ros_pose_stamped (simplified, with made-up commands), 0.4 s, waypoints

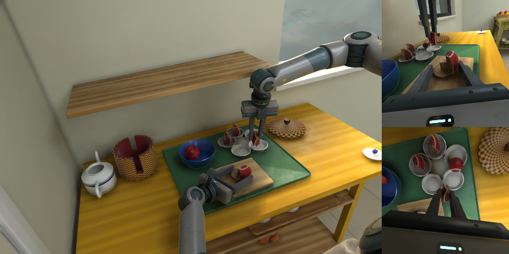R 657 -100 107, 15 -7 -99, -57 -82 -3, 25. L 584 53 38, 16 -95 -26, -99 -17 0, 76. Base. Camera 85 535 697, 73 -43 -53, -55 -83 -10
right_pose: {position: {x: 0.6566, y: -0.0999, z: 0.1067}, orientation: {x: 0.950, y: -0.302, z: 0.080, w: 0.009}}
right_gripper: {position: 0.0249}
left_pose: {position: {x: 0.5840, y: 0.0530, z: 0.0379}, orientation: {x: 0.608, y: -0.512, z: 0.465, w: 0.391}}
left_gripper: {position: 0.0765}
base: {forward: 0.0000, left: 0.0000, turn_left: 0.000}

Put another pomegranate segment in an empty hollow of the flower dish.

right_pose: {position: {x: 0.6709, y: -0.1411, z: 0.0973}, orientation: {x: 0.926, y: -0.366, z: 0.096, w: -0.008}}
right_gripper: {position: 0.0193}
left_pose: {position: {x: 0.5840, y: 0.0525, z: 0.0379}, orientation: {x: 0.608, y: -0.512, z: 0.464, w: 0.391}}
left_gripper: {position: 0.0708}
base: {forward: 0.0001, left: 0.0002, turn_left: 0.000}
